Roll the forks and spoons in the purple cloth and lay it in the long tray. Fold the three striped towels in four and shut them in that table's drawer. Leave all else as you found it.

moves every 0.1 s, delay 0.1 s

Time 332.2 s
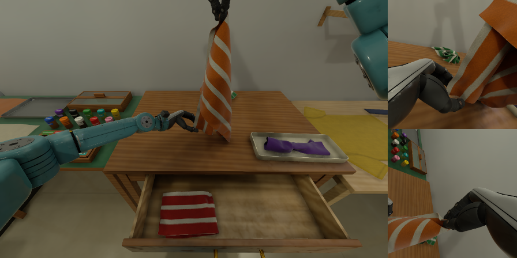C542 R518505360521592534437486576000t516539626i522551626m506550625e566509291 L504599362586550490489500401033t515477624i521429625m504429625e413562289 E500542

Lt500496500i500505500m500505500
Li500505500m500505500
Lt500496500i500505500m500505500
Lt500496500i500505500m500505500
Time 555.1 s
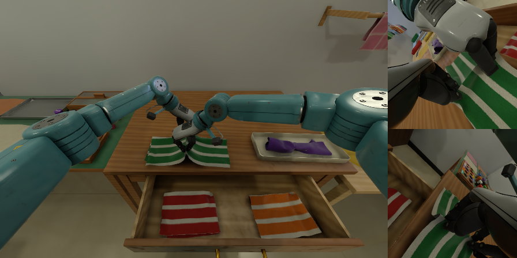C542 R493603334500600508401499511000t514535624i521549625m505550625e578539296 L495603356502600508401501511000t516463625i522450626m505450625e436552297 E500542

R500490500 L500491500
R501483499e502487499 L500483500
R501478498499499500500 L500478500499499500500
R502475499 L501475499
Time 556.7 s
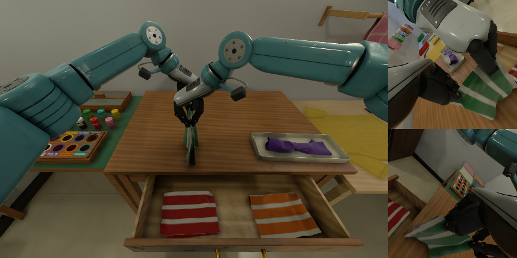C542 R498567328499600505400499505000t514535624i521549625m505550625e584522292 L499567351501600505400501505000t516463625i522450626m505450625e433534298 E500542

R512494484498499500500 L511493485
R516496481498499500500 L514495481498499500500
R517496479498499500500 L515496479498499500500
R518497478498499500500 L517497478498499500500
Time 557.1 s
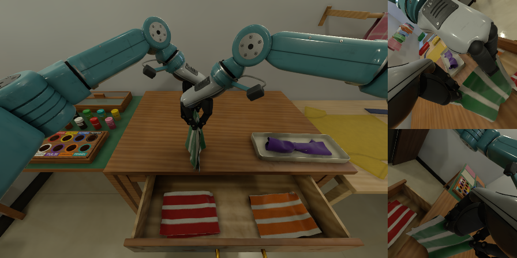C542 R503564321499600503400498503000t514535624i521549625m505550625e590521290 L504564344501600503400501503000t516463625i522449626m505450625e432533297 E500542

R518497478498499500500 L517498478498499500500
R518498479498499500500e520497488 L517499480e501496500
R518499481498499499500 L518499481e502495500
R518500481 L518500481499500500500
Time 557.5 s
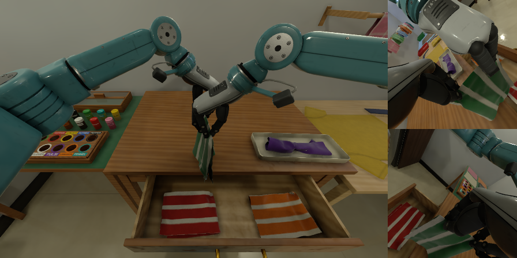C542 R511563312498600501400498502000t514535624i521549625m505550625e599520285 L511563335501600501400501502000t516463625i522449626m505450625e431532297 E500542

R519501481 L518500482
R519501482 L518500482
R519501482 L519501482
R519501482 L519502483
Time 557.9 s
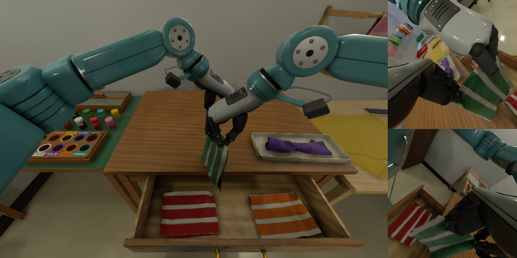C542 R519563304499600500400499502000t514535624i521549625m505550625e608521279 L519563327501600500400501502000t516463625i522449626m505450625e433530297 E500542

R520501483 L520501483
R520501483 L520501483
R520501484e518501480 L520501484
R521502485 L520502485
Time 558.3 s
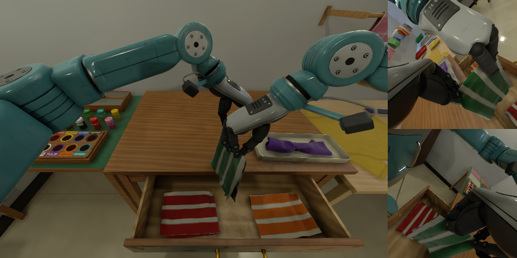C542 R527563297499600500400499502000t514535624i521549625m505550625e616523272 L528564319501600500400501502000t516463625i522450626m505450625e437530298 E500542

R521502486 L521502486e514495499
R521502487 L521502488
R521502488 L521502489500500499500
R521503489 L521503490
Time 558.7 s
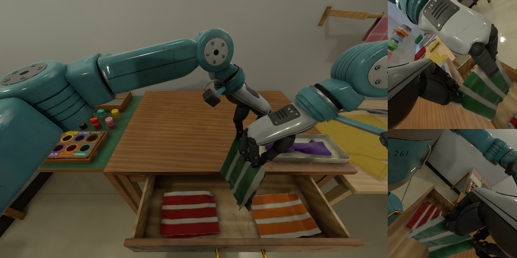C542 R536565291499600500400499502000t514535624i521549625m505550625e623525263 L536565314501600500400501502000t516463625i522450626m505450625e444529298 E500542

R521505490499500499500 L521504490500500499500
R521507491499500498500 L522506490500500498500e514497498
R522508491500500498500 L522508491e515493497
R522509492500500498500 L521510493500500498500e515495497
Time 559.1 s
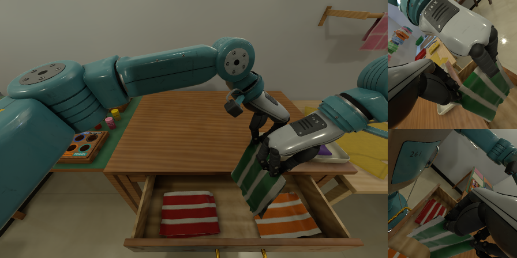C542 R545567287500600500400500502000t514535624i521549625m505550625e629528254 L546567310503600500400503502000t516463625i522450626m505450625e450528297 E500542

R522510492500500498500 L522511493e517502497
R522512493 L523512493500500498500
R522512494499500498500 L523512494
R519510496499500498500 L518510496
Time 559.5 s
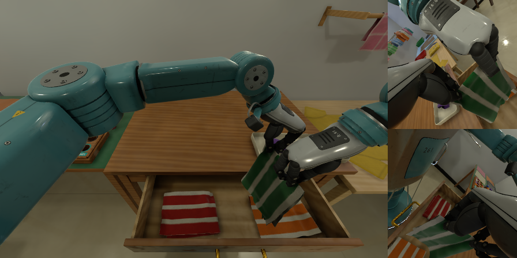C542 R555572284502600500400502502000t514535624i521549625m505550625e633532245 L555572307505600500400505502000t516463625i522450626m505450625e458528296 E500542

R513507498 L512507498500500499500
R507504499 L506504499
hold
hold
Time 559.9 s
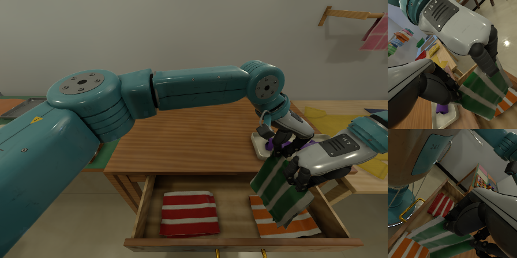C542 R560574283504600499400504502000t514535624i521549625m505550625e635535240 L560574306506600500400506502000t516463625i522450626m505450625e463531295 E500542

hold
hold
hold
hold
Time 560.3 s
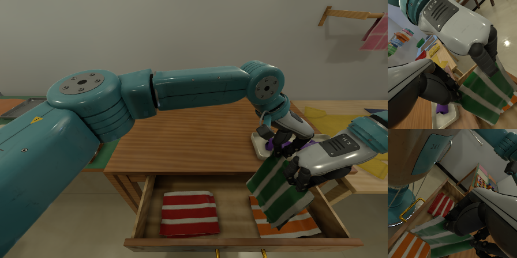C542 R560574283504600499400504502000t514535624i521549625m505550625e635535240 L560574306506600500400506502000t516463625i522450626m505450625e463531295 E500542

hold
hold
hold
hold
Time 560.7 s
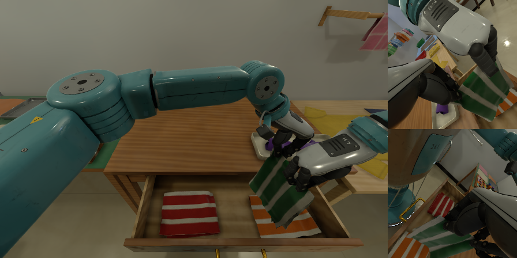C542 R560574283504600499400504502000t514535624i521549625m505550625e635535240 L560574306506600500400506502000t516463625i522450626m505450625e463531295 E500542

hold
hold
hold
hold
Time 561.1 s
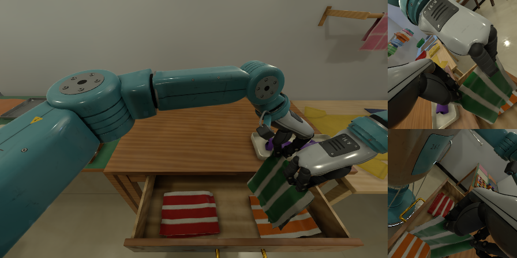C542 R560574283504600499400504502000t514535624i521549625m505550625e635535240 L560574306506600500400506502000t516463625i522450626m505450625e463531295 E500542

hold
hold
hold
hold
